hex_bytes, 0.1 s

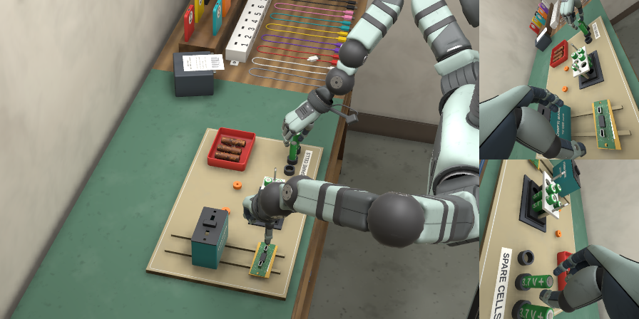R 164 1303 1544, -13 97 22, -86 0 -51, 16, tips 13 20 105, 13 59 105, 5 37 62, -8 34 55. L 71 1238 1178, 0 100 0, 37 0 -93, 60, tips 12 -3 105, 20 -75 105, 5 -76 105, -9 -34 55. Base. Camera 2236, 1 66 75, 100 -2 0

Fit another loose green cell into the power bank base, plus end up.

80A7FA809800800800CAA800800800800800800800800800800800800800800800800800800410800800800800800800800800800800800800800800800
